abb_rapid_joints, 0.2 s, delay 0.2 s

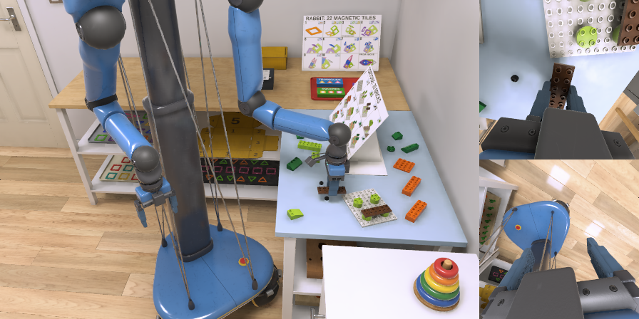R joints -2 -42 128 0 -86 2, 181 -212 863, 0 0 -100, 0 -100 0, 94. L joints 23 -5 96 0 -92 32, 380 343 822, 0 -1 -100, 82 -57 0, 31. Torso joints 775. Base. Camera 1100 -466 1756, -68 42 -60, 55 83 -5
T_ROB_R: MoveAbsJ [-2.0,-41.9,128.1,0.0,-86.2,2.0], vmax, fine, tool0;
T_ROB_R: g_MoveTo 94.0;
T_ROB_L: MoveAbsJ [23.2,-4.7,96.1,0.3,-91.7,31.8], vmax, fine, tool0;
T_ROB_L: g_MoveTo 30.7;
Set_torso [775.0];
Set_base [0.0,0.0,0.0];

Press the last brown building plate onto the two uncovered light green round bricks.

T_ROB_R: MoveAbsJ [-2.1,-41.8,128.1,0.0,-86.3,2.1], vmax, fine, tool0;
T_ROB_L: MoveAbsJ [27.8,8.5,82.5,0.0,-91.1,38.5], vmax, fine, tool0;
T_ROB_L: g_MoveTo 0.2;
Set_base [-0.1,-0.1,0.0];
